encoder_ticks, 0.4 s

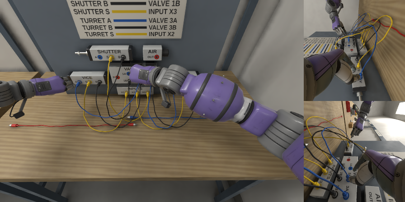R joints 85 25 -68 92 29 -33 -24, 648 48 189, 83 5 -56, 7 98 19, 9, tips 16 30 124, 15 65 125, 7 43 69, -10 40 63. L joints 93 65 -88 69 -8 34 23, 643 367 145, 83 -2 -55, -10 98 -18, 6, tips 18 -32 124, 15 -63 126, 7 -44 66, -10 -42 59. Torso joints 439. Base. Head 0 45. Camera 165 0 526, 71 0 -70, 0 -100 0
3010,2336,1272,3099,2383,1677,1778,9,16,30,124,15,65,125,7,43,69,-10,40,63,3104,2792,1051,2831,1961,2436,2314,6,18,-32,124,15,-63,126,7,-44,66,-10,-42,59,439,0,0,2048,2048,2556

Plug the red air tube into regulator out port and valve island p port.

2915,2265,1344,3260,2121,1344,1946,9,16,30,124,15,65,125,6,43,74,-10,40,65,3075,2974,1045,3181,1973,2095,2365,8,16,-30,125,15,-64,125,6,-44,73,-10,-40,65,439,0,0,2048,2048,2556
